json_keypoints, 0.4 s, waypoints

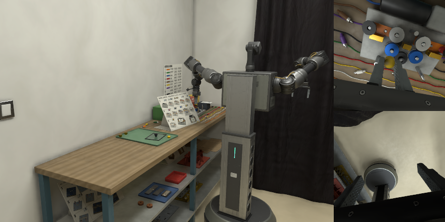R 569 -273 256, 0 0 -100, 0 -100 0, 110. L 414 644 127, 0 -1 -100, 97 25 -1, 21. Base. Camera -1980 -663 612, 80 56 -20, 57 -82 0
{"right": {"points": [568.8, -272.5, 376.1, 568.7, -207.6, 256.0, 568.7, -337.6, 256.2]}, "left": {"points": [414.2, 645.1, 247.2, 433.6, 649.3, 127.1, 394.0, 639.1, 127.3]}, "base": [0.0, 0.0, 0.000]}

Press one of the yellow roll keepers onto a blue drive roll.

{"right": {"points": [567.9, -273.3, 376.4, 567.8, -208.3, 256.4, 567.8, -338.3, 256.4]}, "left": {"points": [416.8, 649.1, 245.4, 426.8, 651.8, 125.4, 407.6, 646.2, 125.4]}, "base": [0.2, 0.0, 0.000]}
